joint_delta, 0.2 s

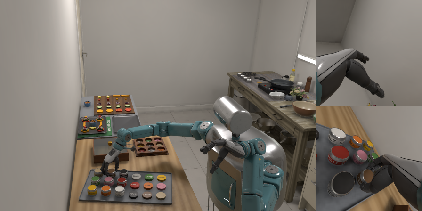R joints 69 62 -50 83 74 -61 -1, 612 -411 38, 0 0 -100, 97 26 0, 43, tips 15 19 124, 24 77 125, 6 77 125. L joints 94 36 -15 144 23 -115 38, 455 259 468, 88 9 -46, -45 -8 -89, 96, tips 15 12 123, 21 -106 124, 4 -106 125. Torso joints 217. Base. Camera 1036 1012 1059, -41 -83 -38, -90 44 3

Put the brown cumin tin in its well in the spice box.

R512507506508504481505485t501519496i499488498m500489498 L500500500500500500500500 B500500500
